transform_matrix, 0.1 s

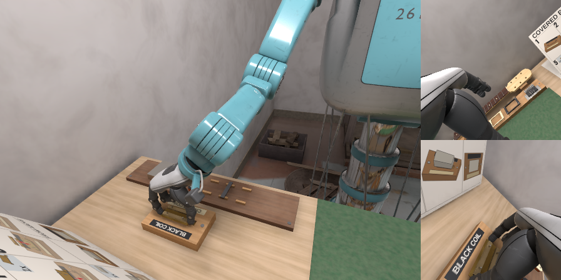R 504 -420 42, 0 0 -100, 3 -100 0, 44, tips 14 6 124, 16 83 126, 6 45 63. L 480 14 419, 0 0 -100, -100 0 0, 96, tips 15 12 123, 21 -106 124, 4 -106 125. Base. Camera 773 -169 414, -77 -42 -48, -45 89 -7
right matrix: 1.000 0.026 0.001 0.504 0.026 -1.000 -0.001 -0.420 0.001 0.001 -1.000 0.042; gripper: 0.044; thumb: 0.014 0.006 0.124; index: 0.016 0.083 0.126; middle: 0.006 0.045 0.063
left matrix: 0.001 -1.000 0.000 0.480 -1.000 -0.001 0.000 0.014 0.000 0.000 -1.000 0.419; gripper: 0.096; thumb: 0.015 0.012 0.123; index: 0.021 -0.106 0.124; middle: 0.004 -0.106 0.125
base: 0.000 0.000 0.000

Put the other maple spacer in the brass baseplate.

right matrix: 1.000 0.026 0.000 0.504 0.026 -1.000 0.000 -0.420 0.000 0.000 -1.000 0.045; gripper: 0.053; thumb: 0.015 -0.001 0.124; index: 0.016 0.093 0.126; middle: 0.006 0.044 0.067
